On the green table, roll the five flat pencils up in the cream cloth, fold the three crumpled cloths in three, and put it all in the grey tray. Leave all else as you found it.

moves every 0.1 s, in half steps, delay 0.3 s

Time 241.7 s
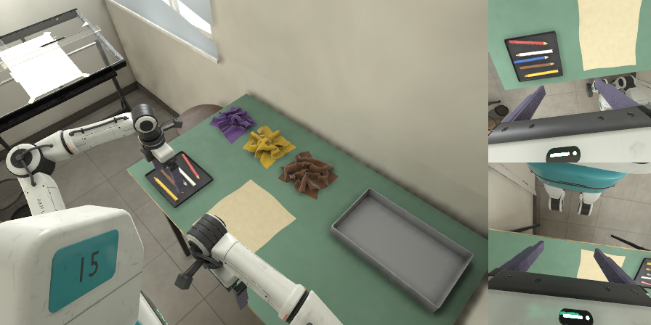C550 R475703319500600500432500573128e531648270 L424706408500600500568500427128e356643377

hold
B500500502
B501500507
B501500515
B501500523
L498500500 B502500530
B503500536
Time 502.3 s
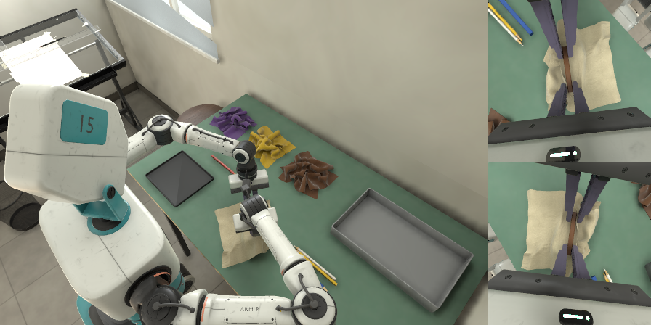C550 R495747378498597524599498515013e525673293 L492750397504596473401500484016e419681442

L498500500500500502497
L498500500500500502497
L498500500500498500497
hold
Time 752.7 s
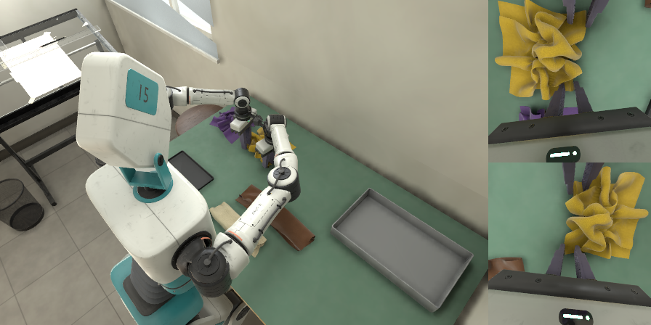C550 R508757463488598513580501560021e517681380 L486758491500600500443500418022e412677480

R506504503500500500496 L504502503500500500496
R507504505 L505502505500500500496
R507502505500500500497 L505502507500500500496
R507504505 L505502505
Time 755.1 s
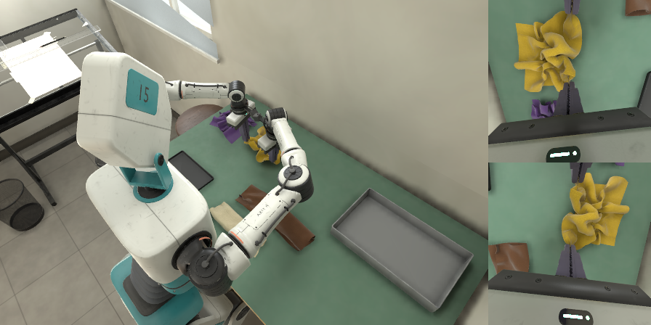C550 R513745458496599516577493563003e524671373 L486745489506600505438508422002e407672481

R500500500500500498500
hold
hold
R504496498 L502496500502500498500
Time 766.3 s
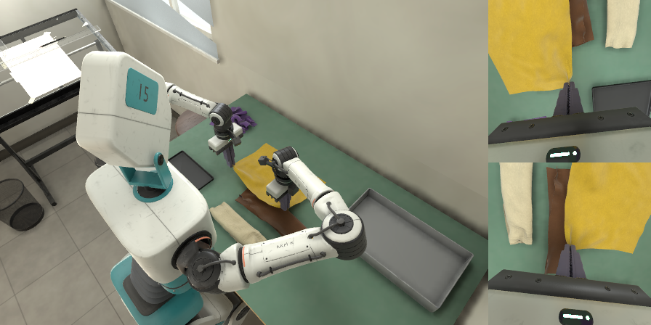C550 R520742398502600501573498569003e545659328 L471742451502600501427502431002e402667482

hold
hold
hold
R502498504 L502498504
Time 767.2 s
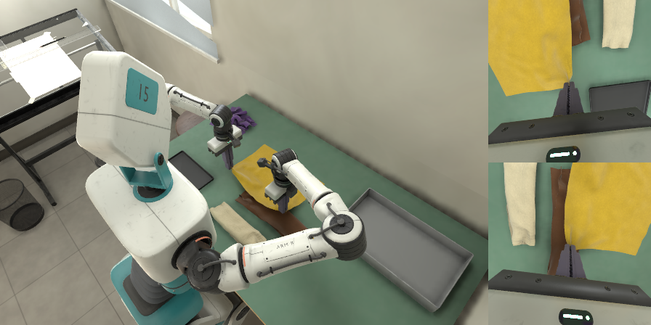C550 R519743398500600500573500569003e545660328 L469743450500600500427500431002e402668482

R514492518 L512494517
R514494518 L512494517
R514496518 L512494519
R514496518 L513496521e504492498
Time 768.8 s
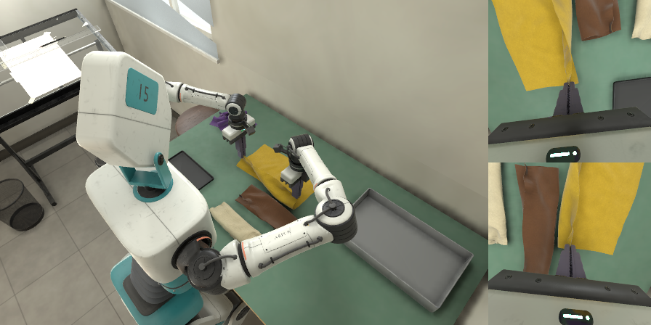C550 R533745413500600500573500569003e543662340 L482745465500600500427500432002e409669481

R509522507 L509522507
R507524505 L507522505
R507522505 L505522505
R505524505 L505524505
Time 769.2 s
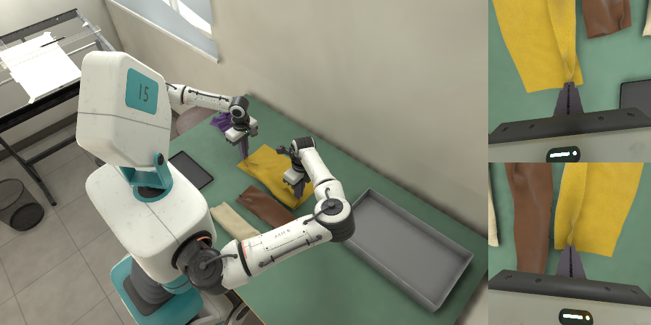C550 R535749415500600500573500569003e543665342 L484749467500600500427500431002e411671480

R502522504 L504522503
R502516502 L502516502
L500508500
hold
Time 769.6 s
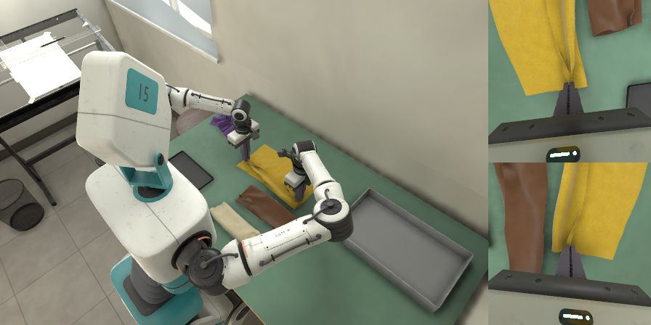C550 R536755416500600500573500569003e543668343 L485755468500600500427500431002e412674480

hold
R500506500498500500522 L500502500500500500522
L500502500
R500506498
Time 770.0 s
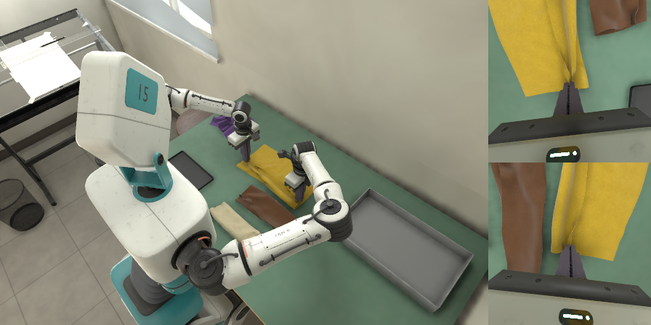C550 R536755417500600501573500569003e543669344 L486756469500600500427500431002e413675480

hold
hold
hold
hold
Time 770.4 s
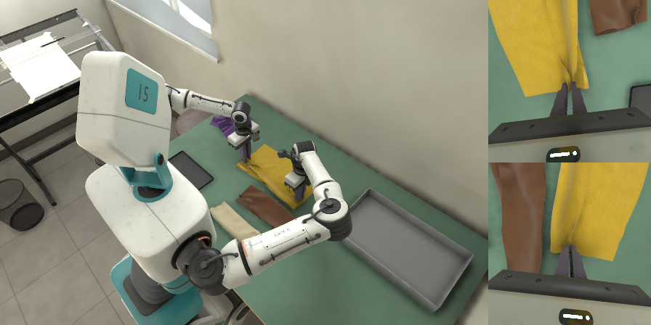C550 R536756417500600500573500569015e543669344 L485756469500600500427500431021e413675480

hold
R502500502 L502500502
R504500503 L502502504
R504502503 L504502503
R505502505 L507502505
R507502509 L509500507
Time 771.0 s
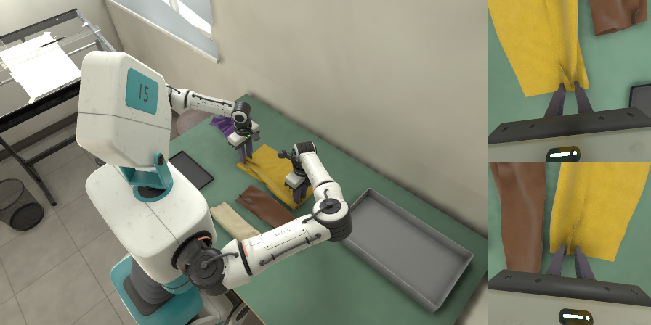C550 R536756416500600500573500569025e543669344 L486756469500600500427500431024e413675480

R509500511 L509500509
R511500511 L511500511
R513498510 L512500513
R511494511 L511494511
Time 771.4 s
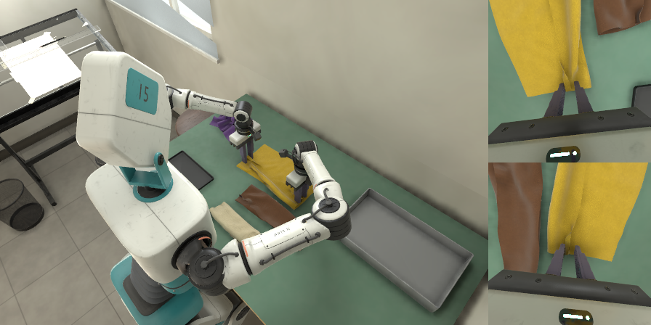C550 R537757418500600500573500569025e542670346 L487756470500600500427500431024e414676480

R509492509 L511490509
R509494509 L511494509e506494497
R509500509 L509500509e507494495
R509504507e497502504 L509502507
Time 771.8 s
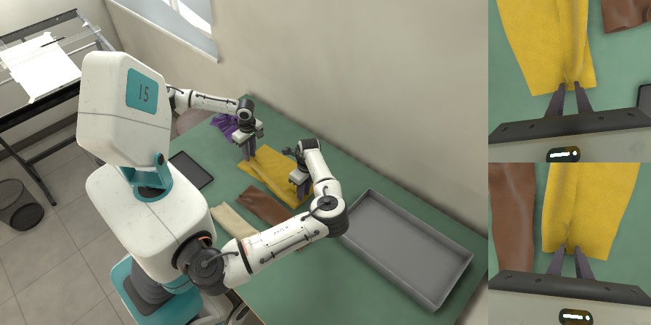C550 R540756420500600500573500569025e542670348 L489756472500600500427500431024e416676479

R509504507 L507504507
R509500509 L507502507
R505508505 L505508505
R504508503 L507508505
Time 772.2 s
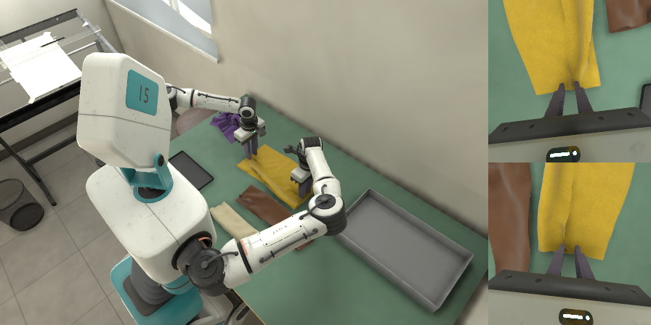C550 R542756422500600499573501569025e541671349 L491756474500600500427500431024e418675478

R502506504 L504506503
R502504502 L502504502
R502502502 L502500502
R504498502 L502496502
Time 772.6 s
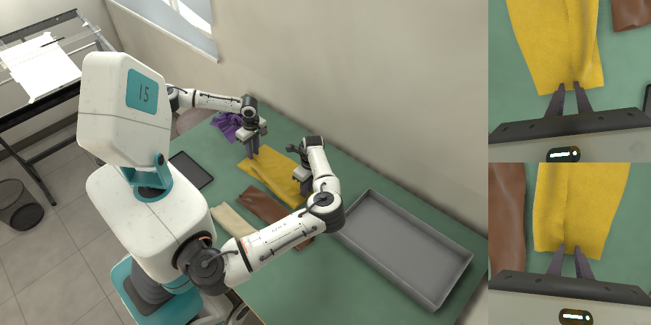C550 R544757423500600500573500569025e540671351 L493757476500600500427500431024e419676478

R502492502500500500503 L502490502500500500503
R502486502 L502486504
R504482502 L502482504
R504482503 L502484504
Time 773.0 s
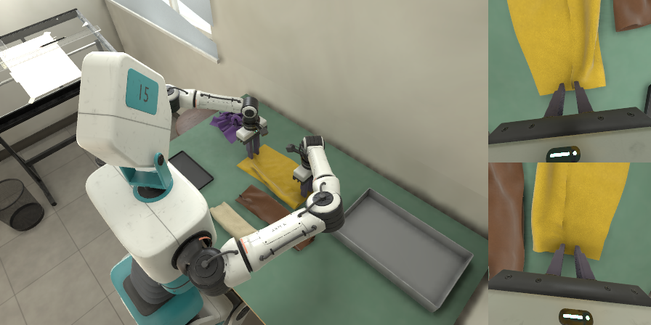C550 R544757424500600500573500569025e540672351 L493757476500600500427500431024e419676477

R506484503500500500504 L505486505
R509488507 L507488509
R511490511 L509490511500500500504
R516492514 L514492516500498500500
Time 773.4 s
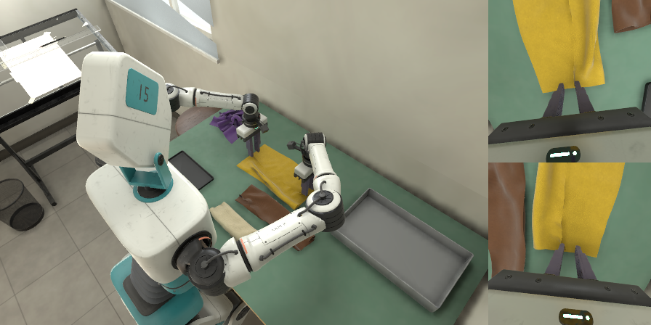C550 R545754424500600500573500569028e540670351 L494753477500600500427500431027e420675477

R522494517500500500503 L518492520
R525494521 L521494522500498500500
R525494521 L521496524
R522496519 L521496522500498500500
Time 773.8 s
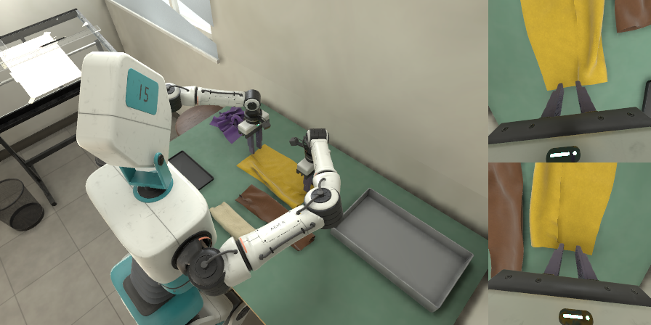C550 R547751426500600500573500569030e539670353 L496751479500600500427500431031e422674476

R520496518 L518496520500496500503
R516496514 L514496514
R511498509 L507498509
R505500505 L504500503
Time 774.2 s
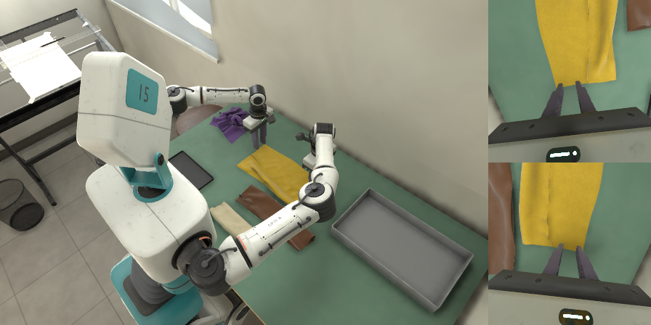C550 R553750431499600499573501569033e536672359 L501750484500600500429499430031e427675474

R502500502
hold
hold
hold
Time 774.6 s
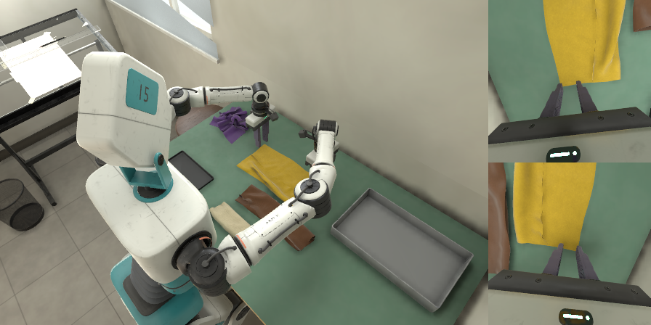C550 R555749433500600500573501569033e534673362 L503749486500600500430499429034e430675472

hold
R502506502 L502504504
R504512503 L505510505
R507518505 L509518505
R509522507 L511522507
R507522507 L509522505
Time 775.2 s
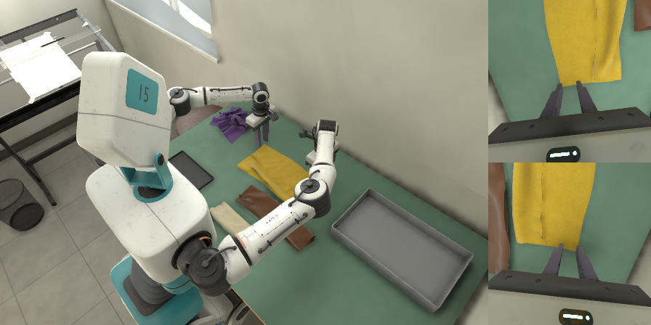C550 R556749433500600500573500569033e534673362 L503749487500600500430500429034e430676472

R507520505 L505520505
R504514503 L502516504
R502510500 L502512500
R500510498 L500510500
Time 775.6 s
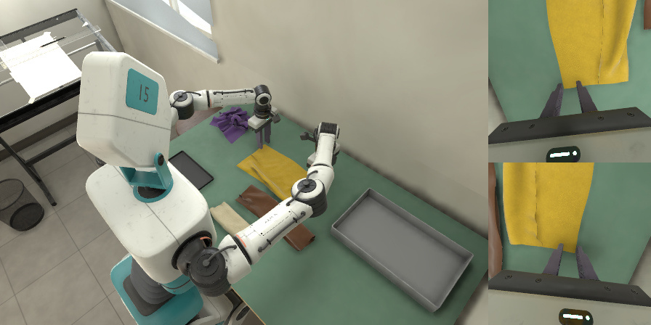C550 R557754435500600500573501569033e532676365 L505754488500600500430499429034e433678470

R500510500 L500508500
R500506500 L500506502
R498504500
L500502500
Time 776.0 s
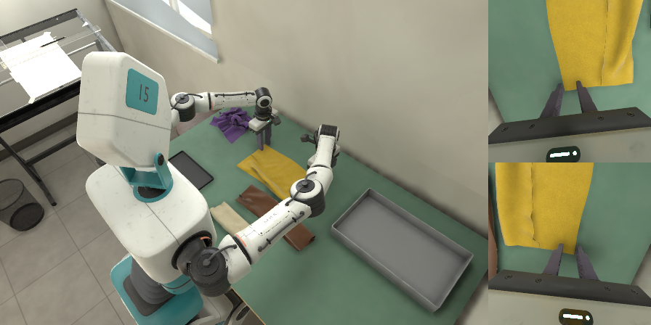C550 R558757435500600500573500569033e532678366 L505757488500600500429500429034e433680470

R500502500
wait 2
R498502500500500500497 L498502500500500500496
R498502498 L498502498
R496502497500500500496 L498502496
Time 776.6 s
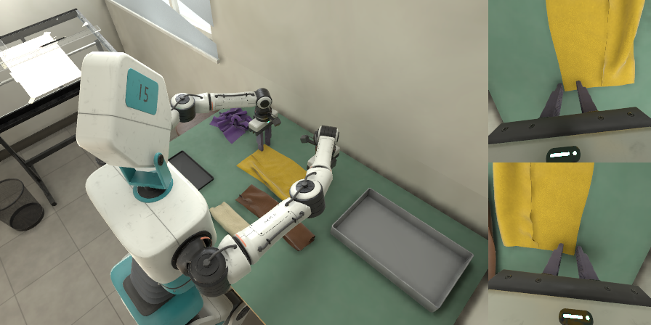C550 R558758435500600500573500569033e531679366 L505758488500600500430500429034e434681470

R496502497 L496502497
R498502498502500500496 L496502497500500500496
R498502498
R498502496500500500496 L498502498500500500496
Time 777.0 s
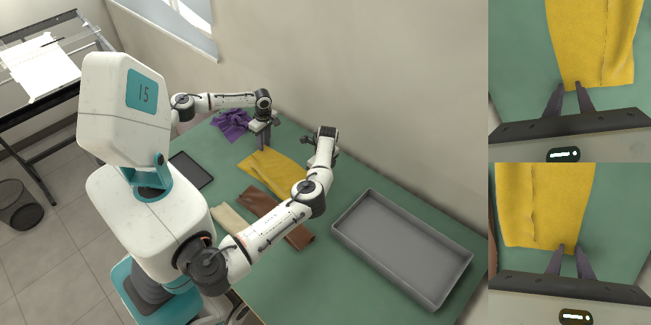C550 R557758434500600500573500569029e532678365 L505758488500600500430500429030e433681470

L498502496
R498502496500500500496 L498502496500500500496e494492503
R496502497 L496502497
R498502496500500500496 L498502496500500500496
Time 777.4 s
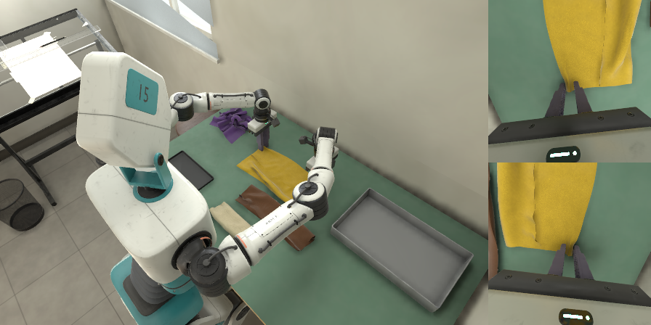C550 R556758434500600500573500569020e533678363 L504758488500600500430500429022e432680471

R498502496 L498502496
R496502497500500500497 L495502495500500500496
R493502493 L493502493
R495502495500500500497 L496502497500500500497
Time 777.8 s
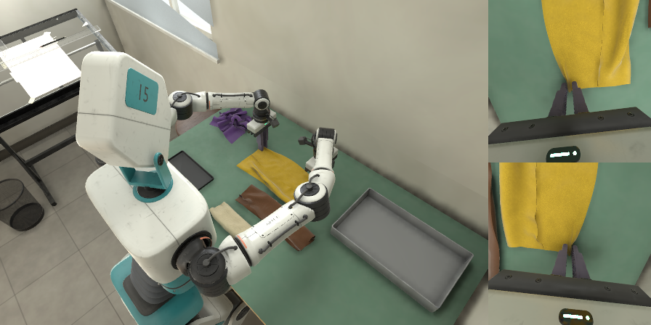C550 R556758433500600500573500569012e534677362 L504758487500600500430500429014e431679471

hold
L500502500500500500497
hold
R500502500500500500497
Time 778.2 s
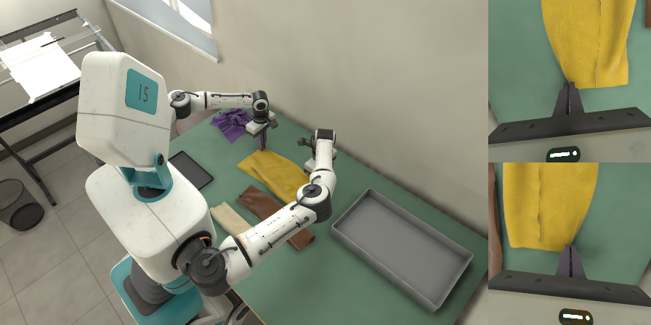C550 R555758432500600500572499569003e535676361 L503758486500600500430500429004e430679472

hold
hold
R502498502502500498506 L500496500502500498506
R500492500505500493500 L500492500505500493500
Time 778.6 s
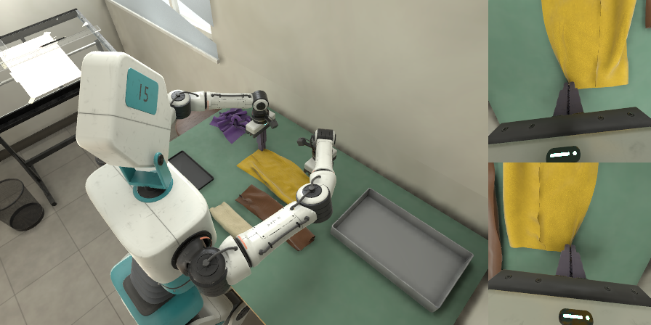C550 R555758432500600500572500569002e535676361 L503758486500600500430500429002e429679472

R500486500509502491500 L500486500509500491500
R498484500509502491500 L500484498509500491500
R498482498513500488500 L498484498512500486500
R496482497516500484500 L498484496516500482500
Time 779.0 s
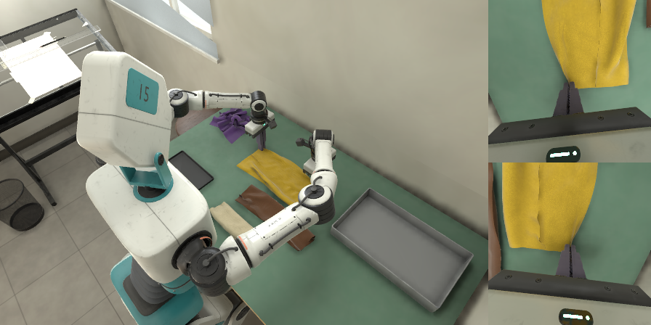C550 R555757432503600502572497569002e536675359 L502757486502600502430503429003e427678473

R494480497518500482500 L495480495516502482500
R491480495516500482500e511468460 L493480493516502482500
R491480493516500482500e508468465 L493480491516500482500e461478513
R489480491518500482500e508472465 L491482489516500482500
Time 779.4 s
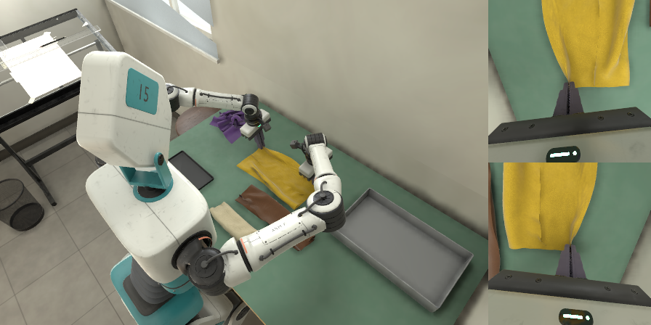C550 R554753432515598514571480567003e540670351 L502753485515598514431520431003e419675477

R487482490518500482500 L491482489518500482500
R487482490516500482500 L488484487518500482500
R484484488516500482500 L486484486518500482500
R482486486518500482500 L484486484518500484500
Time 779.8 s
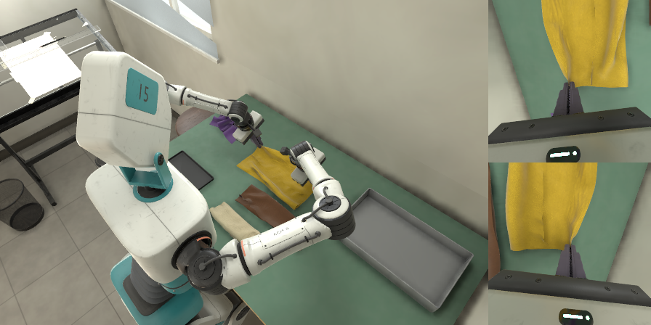C550 R552748430529592527567461563003e542663342 L500749483528592526435538435003e410671480

R482488484518500482500 L482488484518502484500
R482490482516500482500 L482490484518502482500
R482492480516500482500 L480494482516500482500
R480494482516500482500 L482496482516500482500
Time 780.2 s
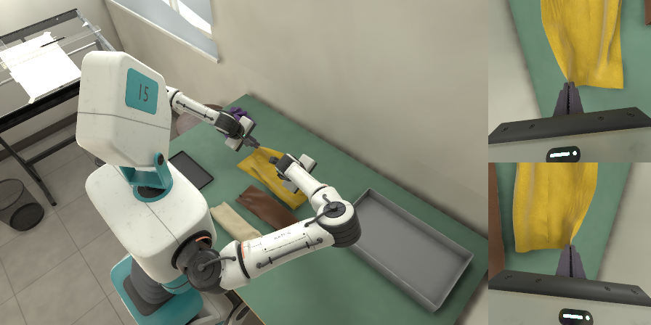C550 R548745427541583539560444557003e544660336 L497745479540583539441556442003e404670482

R480498482511500489500 L482496482
R480502482 L480500480504500498500
R482506482e500498498 L482504482
R482508482e500498500 L482508484e498500500
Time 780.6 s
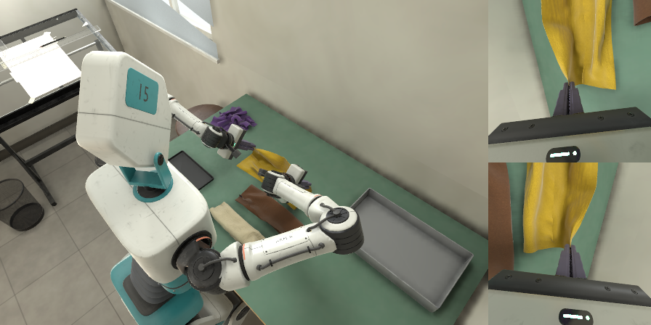C550 R543743423551571548552430549003e545662333 L493744475551571548449570450003e399673483

R482508484e500504502 L482510484
R484512484e502506500 L484510484
R486514486497500504500e500502500 L486514488497500506500
R486516488491500509500 L487516490491502511500
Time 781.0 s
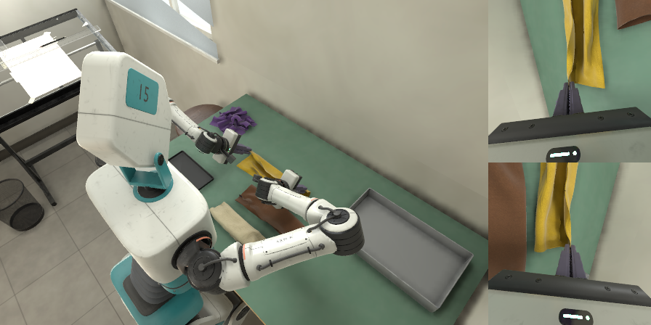C550 R539744419551571549551429549003e545663332 L488744472552571548450571450003e398674483

R489516489489500511500 L491514489489502511500
R491516491489500511500 L491516491489500511500
R493516493489500511500 L493516493491500511500
R493516495489500511500 L493516495491500511500
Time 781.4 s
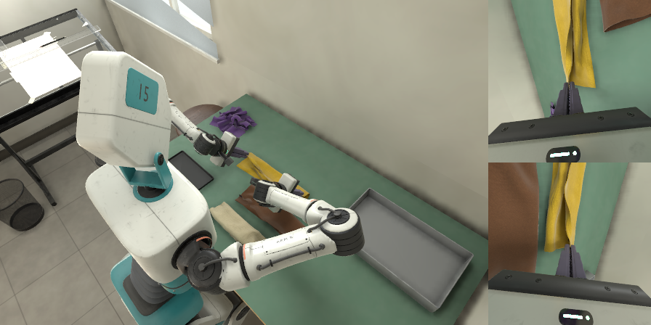C550 R536747416548575545554434552003e545663332 L485748469548575545446566448003e397674483

R494516497489500511500 L495514495489500511500
R496514497491500511500 L498514496489500511500
R498514496491500511500 L498514498489502511500
R498514498489500511500 L498514498489502511500
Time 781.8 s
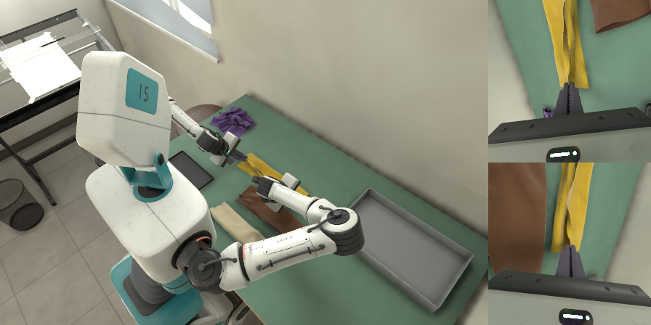C550 R535751414542581540559442556003e545663332 L484751467542581540441558444003e398673483

R500512500489500511500 L498510500489500509500
R500508500491500509500 L500508500491500509500
R500504500495500507500 L500504500495500507500
hold
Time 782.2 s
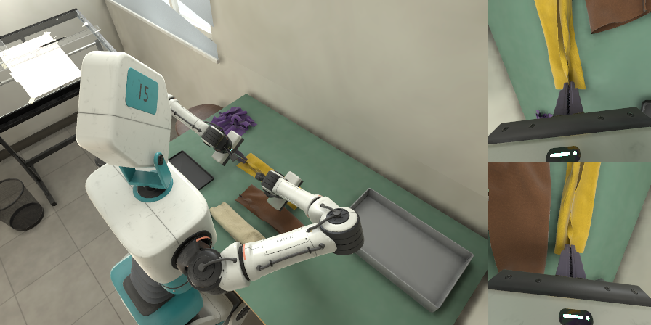C550 R534754414534588532564453560003e545663333 L483754467534588532435547440003e399673483

hold
hold
R500496500 L500498500
R500490500 L500494500
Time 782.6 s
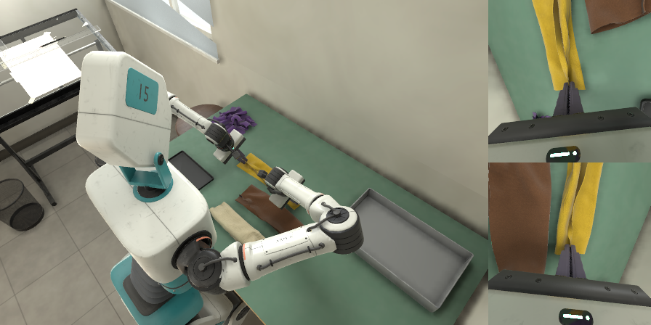C550 R534755414530591529566458562003e545663333 L483755467531591529434542438003e400672483

R502484500 L500488502
R502482500e494482501 L500484502
R502484500e496484498 L500486502e498486498
R500488500498500500500 L500490502
R500494500496500502500 L500498500496500502500
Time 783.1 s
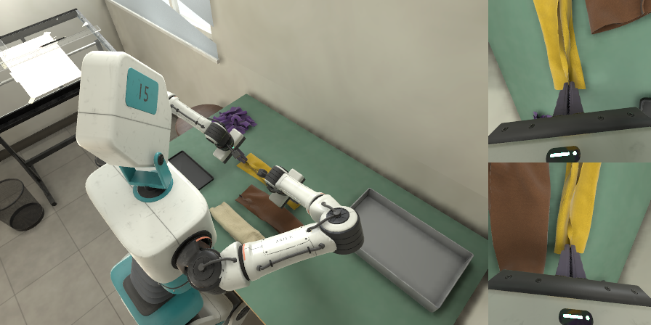C550 R534753414531591529566457562003e545662333 L483753467531591529434542438003e399672483

R500498500495500507500 L498502500493500507500
R498504496491500511500 L496504498489500511500
R495506495488500514500 L496506497488500514500
R495506495486500514500 L496506497488500514500
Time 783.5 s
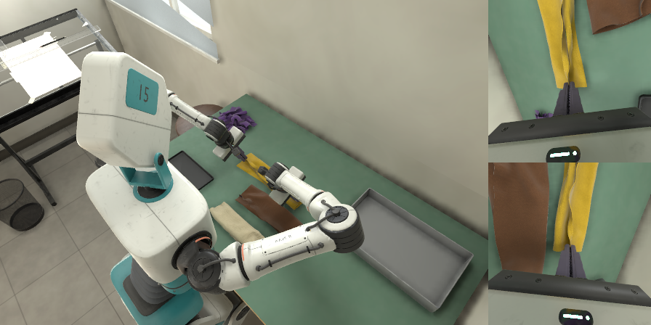C550 R534750414530591528566459562003e544659333 L483751467530591528434541438003e399670483

R495506495486500514500 L496506497488500514500
R496504497489500511500 L496506497489500511500
R498502498493500507500 L498504496493500509500
R498502498497500504500
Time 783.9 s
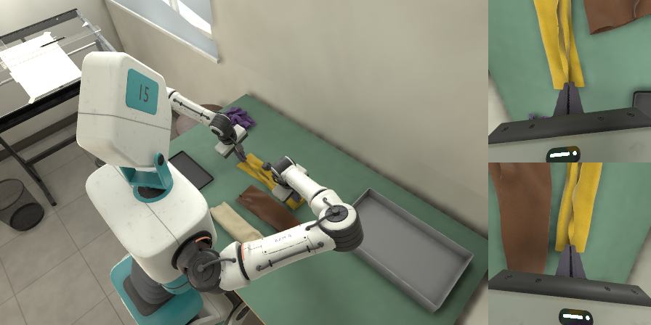C550 R533751413521596520570471565003e544660334 L482752467521596520430529435003e401670482

hold
hold
hold
hold
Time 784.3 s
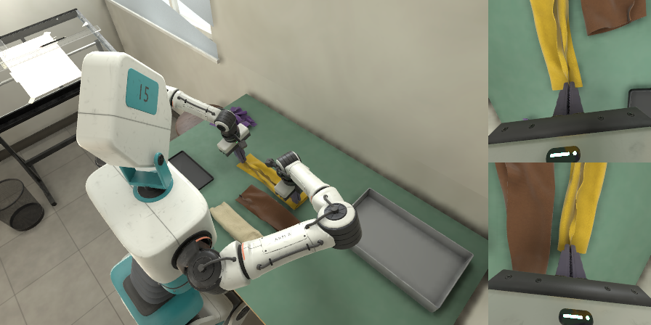C550 R533752412515598514571479567003e544660335 L482753466515598514429521433003e403670482

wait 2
L500502500498500500500
R502502500497500504500 L498506500495500505500
R502504500491500507500 L498508500493500509500
R500506500489500509500 L500508502491500509500
R500504500491500509500 L500508502491498509500
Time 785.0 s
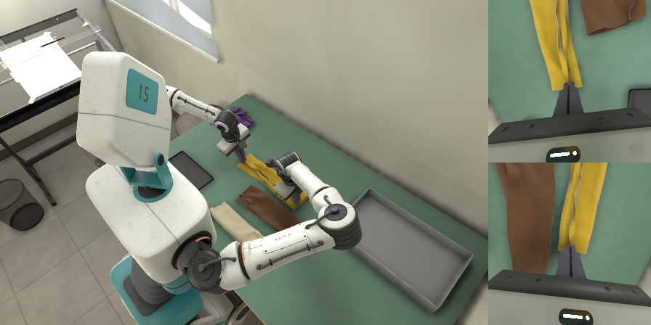C550 R533752412515598514571479567003e544661335 L482753466515598514429521433003e403670482

hold
hold
hold
L500500500
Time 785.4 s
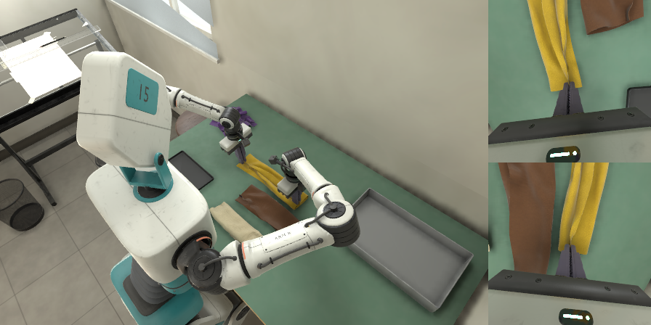C550 R533753412508599508573489568003e544662338 L482755466508599508428511432003e406671482

R500500500500500500522 L500500500500500500522
hold
L500500500
hold
hold
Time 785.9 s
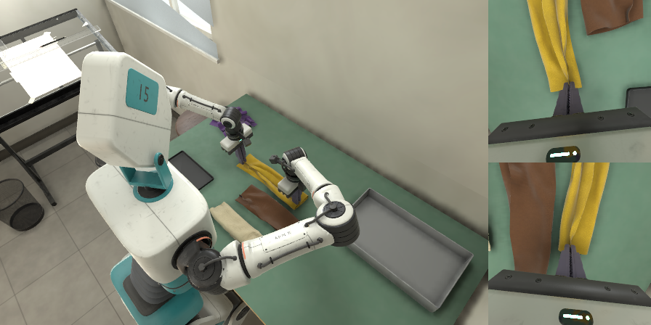C550 R533753412508599507572489568003e544662338 L482755466508599508428511432003e406671482

hold
hold
hold
R500502498497500504500 L500502498495500505500
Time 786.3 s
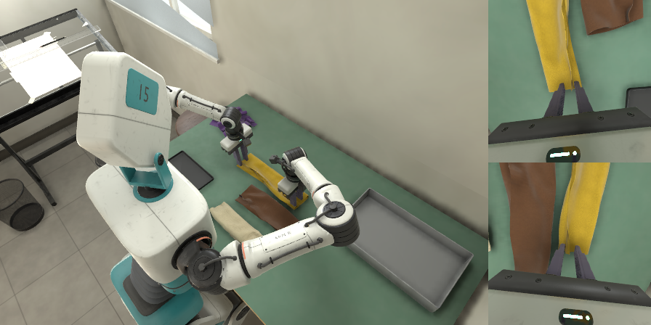C550 R533753412508599507572489568025e544662338 L482755466508599508428511432025e406671482

R498502496491500509500 L498502496491500509500
R496502497489500511500 L496502497491500511500
R493502495491500509500 L493502495491500509500
R491502493 L491502491
R489502491498500502500 L489502491
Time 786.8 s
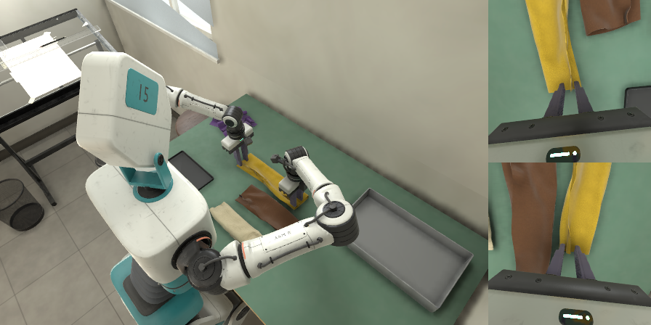C550 R533753412506600505573492568025e543663339 L482755466506600505428507431025e407672481

R489500489 L489500489e494492501
R489498489 L489498489
R491496489 L489494489
R491494489 L489492491
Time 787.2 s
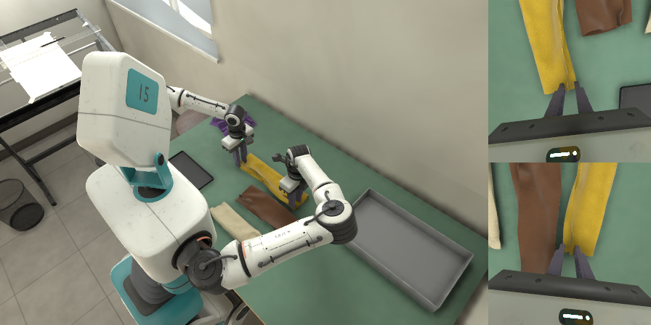C550 R531753410500600500573500568025e543664340 L480756464500600500427500431025e408673481

R491496491 L491494491
R491502493 L493498491
R493506495 L493502493
R493508495e500498500 L493504495
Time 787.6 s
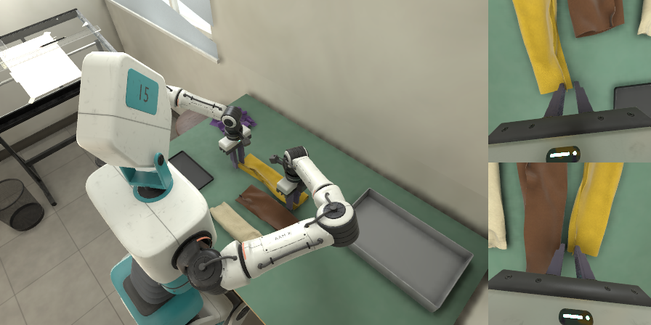C550 R529753408500600500573500568025e544663338 L477755462501600500427501431025e406671481

R493510495e500498500 L493506495
R496512497 L495508495
R498512496 L496508497
R498512498 L496508498
